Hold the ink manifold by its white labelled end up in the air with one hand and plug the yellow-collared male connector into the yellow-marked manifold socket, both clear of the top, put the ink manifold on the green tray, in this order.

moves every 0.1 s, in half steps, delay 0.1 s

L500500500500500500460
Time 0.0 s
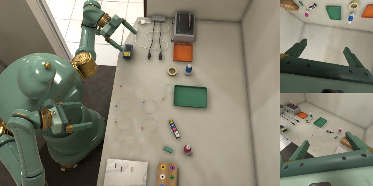C564 R446714333583546531549466420110e397744269 L483732430577546455548505587110e423768488

L500498500509506494460e514504500
L499498502524514485460e534508498
R499498502 L499500502543526473466e557516496
L498500499562536464500e550510496
L498500499572542458500e534506498
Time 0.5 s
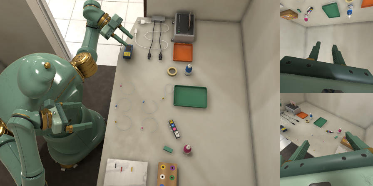C564 R446713333583546531549466420110e397744269 L483732430577545454559479578036e429770488

R498500499 L498498499576544456500e519502500
L500498500576544456500
L500500500574544455500e490498501
L512510489561540472500
L533524474539530502500
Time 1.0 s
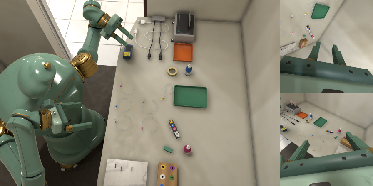C564 R446714332583546531549466420110e397744269 L483732430577546455558421518036e433770487

L549536460525522521500e543450504
L551542457519520526500e547450502
L550546456518520528500e543448499
L549548458516520527500e545454496
L549552458516522527500e557460489
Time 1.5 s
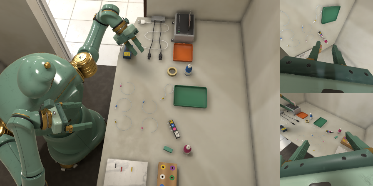C564 R446714333583546531549466420110e397744269 L495742420555569453573433488036e441759488

L548552459514522526500
L547556461512524526500
L544558462512524526500
L541560462510524525500
L540562464509524527500
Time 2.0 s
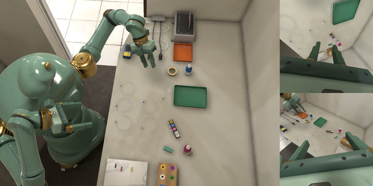C564 R446714332583546531549466420110e397744269 L509758408523585453581456461036e460749483

L538562467507526526500
L535564468506526528500
L532564468504526527500
L531564470503526525500
L528564475500526526500
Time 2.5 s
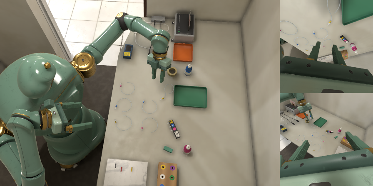C564 R446714332583546531549466420110e397744269 L517772401493589455578477442036e473747475

L524566477499526528500
L521564478499524528500
L517564480497524527500
L514564485495524526500
L512564489494526527500
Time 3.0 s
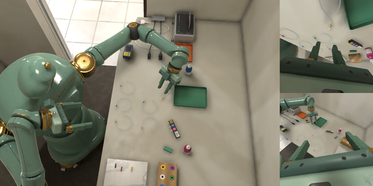C564 R446714332583546531549466420110e397744269 L524789395461582458566493425036e487751462

L508556491495522523500
L503540492495516518500
L499524497496510509500
L500510500498504503500
hold
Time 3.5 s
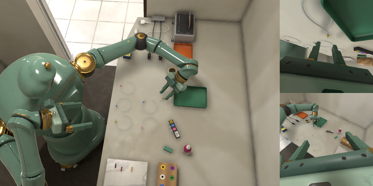C564 R446714332583546531549466420110e397744269 L525800393442572462554500416036e495758450

hold
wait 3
L497496501
hold
hold
hold
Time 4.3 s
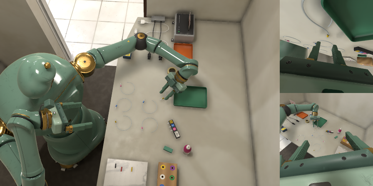C564 R446714332583546531549466420110e397744269 L525800393442572462555500416036e495757451

L496510500500500500484
L492520497500502500481
L492526497
L494526498
L496520500
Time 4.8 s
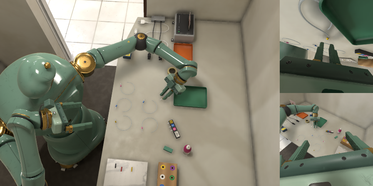C564 R446714332583546531549466420110e397744269 L524804392442572463554500416017e495758451

L497512501
L499504502
L500502500
hold
hold
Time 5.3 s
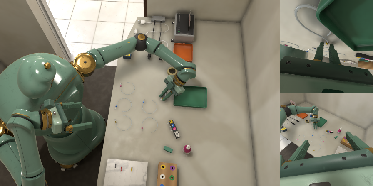C564 R446714332583546531549466420110e397744269 L524807392442572463554500416017e495759451

L499498502500500500483
hold
hold
hold
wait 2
L498484499
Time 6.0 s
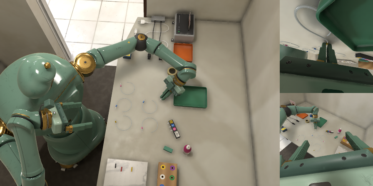C564 R446714332583546531549466420110e397744269 L524807392442572463554500416004e495759451

L499466494500498500500
L500446486506486499500
L500438478508474498500
L498440473509466497500
L500448471508462498500
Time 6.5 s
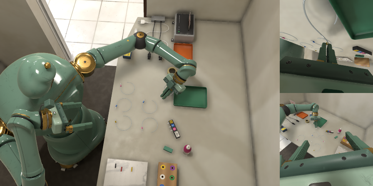C564 R447714332583546531549466420110e397744269 L524797390446574460561502421004e494757452

L500454467508460498500
L499458464509460497500
L500460460509462497500
L500464460507462497500
L499468457507460497500
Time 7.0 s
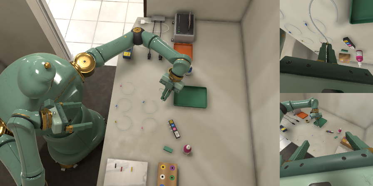C564 R446714332583546531549466420110e397744269 L524786381463579451584506447004e492754456

L498470456505460496500
L496472455505460496500
L494476453505460496500
L493480455505462496500e507492493
L492480454505462496500
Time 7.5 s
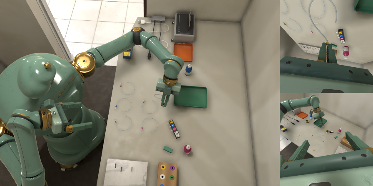C564 R446714332583546531549466420110e397744269 L523779369484583447598506480004e492753456

L492482454503460495500
L490488456503460495500
L488490456503460495500
L487492458502460497500
L485496457500460496500
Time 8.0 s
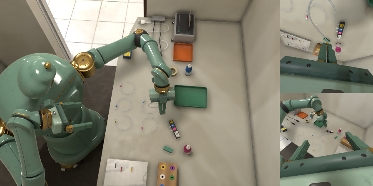C564 R446714333583546531549466420110e397744269 L521776358507585449599502516004e496752450

L483500460502460494500
L482502462502462494500
L482504465499462494500
L481506466499460494500
L478508467499460494500
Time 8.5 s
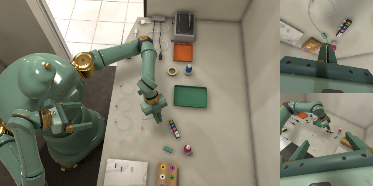C564 R446714332583546531549466420110e397744269 L518776347528585455587497549004e501752440

L477512469500460493500
L478514471498462492500
L477518473497462493500
L477520476497462493500e509484434
L476524478497460493500e506470435
